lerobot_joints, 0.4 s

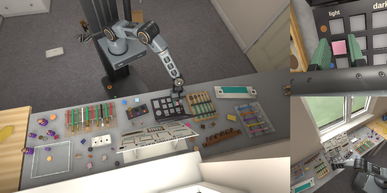R joints -20 58 80 -46 25 -102, 647 158 835, 46 -16 -88, -32 -95 0, 34. Torso joints 530. Base. Camera 880 -259 1804, -37 23 -90, 52 86 1
{"j1.pos": -20.5, "j2.pos": 58.3, "j3.pos": 80.2, "j4.pos": -45.7, "j5.pos": 25.4, "j6.pos": -101.7, "grip.pos": 36, "t1.pos": 530.2, "forward.pos": 0.0, "left.pos": 0.0, "turn_left.pos": 0.0}

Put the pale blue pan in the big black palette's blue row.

{"j1.pos": -18.5, "j2.pos": 46.3, "j3.pos": 100.1, "j4.pos": -75.8, "j5.pos": 22.6, "j6.pos": -75.7, "grip.pos": 53, "t1.pos": 530.2, "forward.pos": 0.0, "left.pos": 0.0, "turn_left.pos": 0.0}
